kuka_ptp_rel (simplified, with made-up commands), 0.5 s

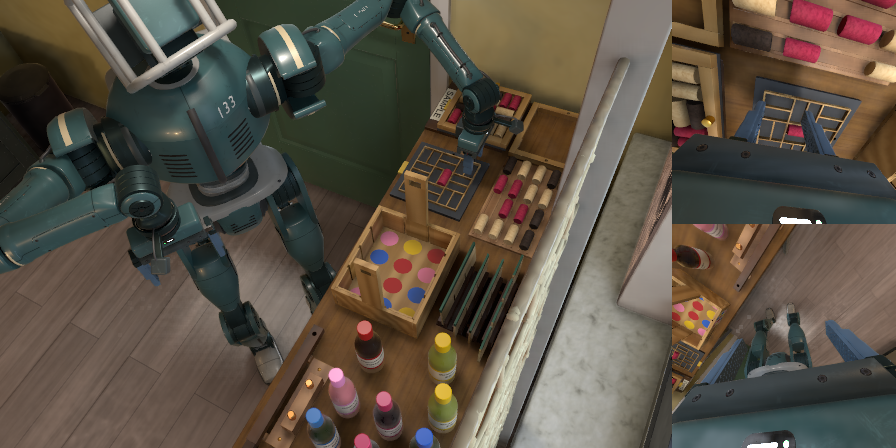R joints 116 39 -86 119 -63 97 -97, 333 -115 352, 0 0 -100, 0 -100 0, 110. L joints 96 118 -118 109 81 -70 28, 196 555 65, 0 -3 -100, 58 -81 3, 51. Torso joints 488. Base. Camera 968 6 1221, -55 13 -82, 42 90 -13

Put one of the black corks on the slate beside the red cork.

R: PTP_REL {A1 -0.11, A2 0.10, A3 -0.07, A4 0.25, A5 -0.15, A6 -0.15, A7 0.09}
L: PTP_REL {A1 3.20, A2 -8.86, A3 -2.15, A4 -19.65, A5 5.30, A6 -0.08, A7 -10.85}
SET_torso({t1 1.5})
